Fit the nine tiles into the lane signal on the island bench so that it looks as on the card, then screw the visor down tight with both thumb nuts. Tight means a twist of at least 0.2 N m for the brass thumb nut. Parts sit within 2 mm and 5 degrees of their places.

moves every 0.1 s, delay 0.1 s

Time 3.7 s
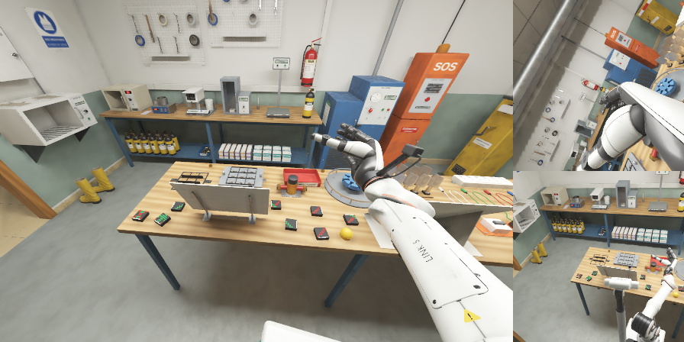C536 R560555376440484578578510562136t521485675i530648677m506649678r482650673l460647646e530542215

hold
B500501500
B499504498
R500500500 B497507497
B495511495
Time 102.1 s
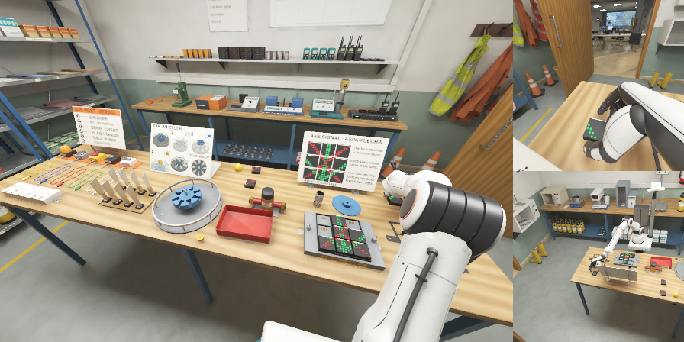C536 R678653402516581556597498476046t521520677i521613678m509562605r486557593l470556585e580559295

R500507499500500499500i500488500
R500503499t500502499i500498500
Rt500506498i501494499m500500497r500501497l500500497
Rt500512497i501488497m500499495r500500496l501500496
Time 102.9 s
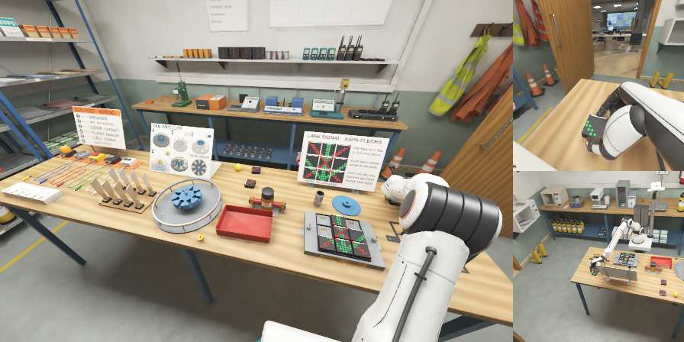C536 R678657402516581556597498476029t522531676i521603678m509561599r486557589l470556580e581560296

R500498499m500500496r499501496l500501497
R499490499m500500496r499501496l500501497
R498478499500499500500
R491464498500496501500m500501497r500501497l500501497
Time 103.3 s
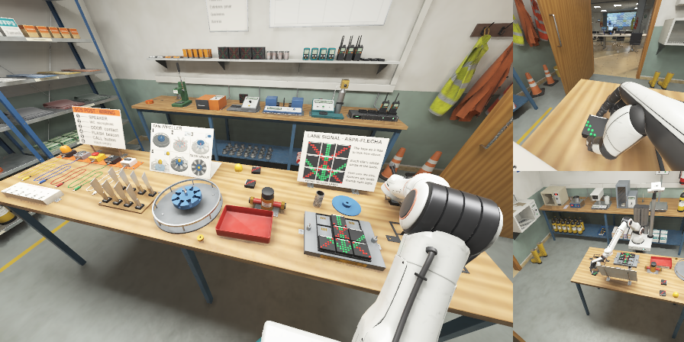C536 R678656401516581556597498476029t521532677i521604678m509561594r486558583l470558576e580559296

R482457496499492502500
R466460493499486502500
R453470491499482503500m500502498r499502499l500501499
R453482491499482503500
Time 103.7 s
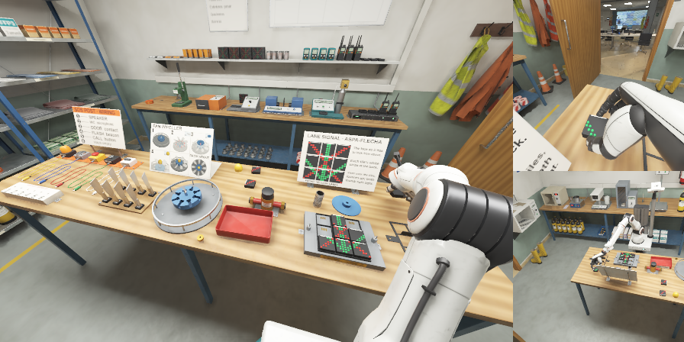C536 R670640400508582557599499488030t521532677i521604678m509562591r486559581l469559573e574550287

R457490493499483503500
R464498494499485503500
R470499494499486502500
R473500494499488502500
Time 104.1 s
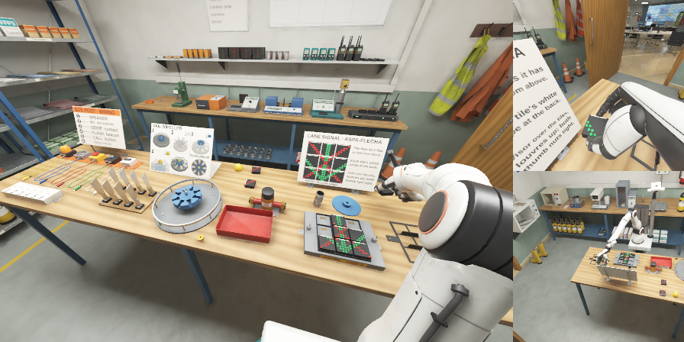C536 R651635397492583556599502511031t521532677i521604678m509564589r485560580l469560573e567543277

R475500495499489503500
R476500495499489503500i502485497r500501499
R476499494500489502500
R475499493500488502500
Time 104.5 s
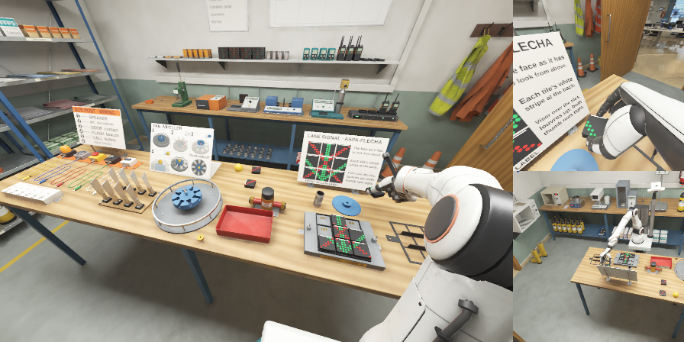C536 R640635395481583552596504527031t521532677i521604678m509564589r485560580l469560573e564541273

R473499492499487502500
R471499491498486502500
R467499488498484503500
R461499484498480503500
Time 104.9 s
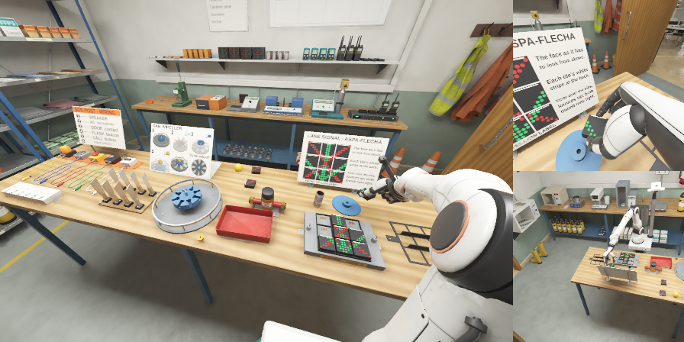C536 R628635392471584546589506544031t521531677i521603678m509564589r486561579l469560573e561539269

R456499479498477503500
R451499473497475503500
R447499468497473503500
R447500465496473502500
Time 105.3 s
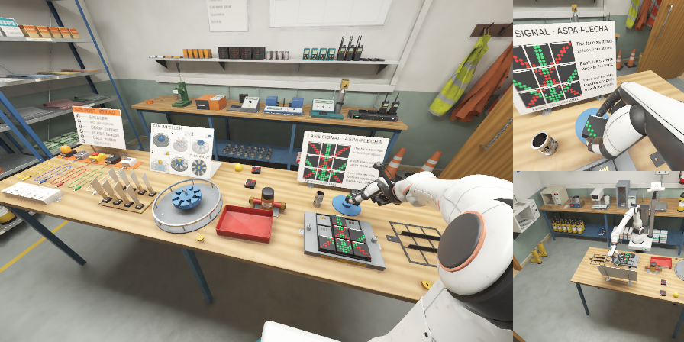C536 R609635382456584532571511570031t521531677i521603678m509564589r486561579l469560573e557537263

R448500463496474502500
R452502463496477503500
R455504465496480502500
R462507470497484502500
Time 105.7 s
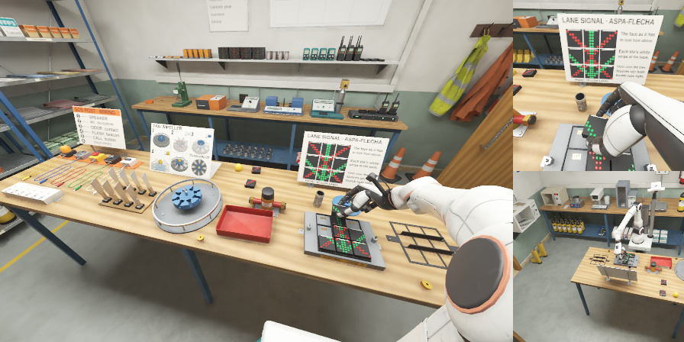C536 R586636366448585510542515590031t521531677i521603678m509564589r486561579l469560573e551535255

R470509476498488502500
R482511486498493502500
R491512493
R497508497
